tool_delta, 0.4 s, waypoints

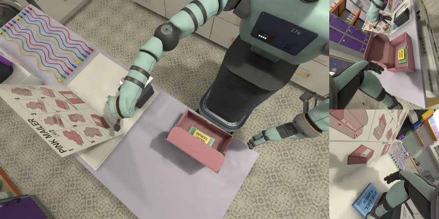R -254 665 251, 8 99 14, -83 -1 55, 81, tips 13 -10 103, 18 89 104, 3 90 105. L 277 557 76, 6 98 -19, 98 -2 21, 81, tips 13 11 103, 18 -89 104, 3 -90 105. Base. Camera 1591, -8 94 33, 100 9 0

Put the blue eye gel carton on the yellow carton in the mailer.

R497500556500500500500t500500500i500500500m500500500 L500500500500500500500t501499500i500499500m499501500 B500500500
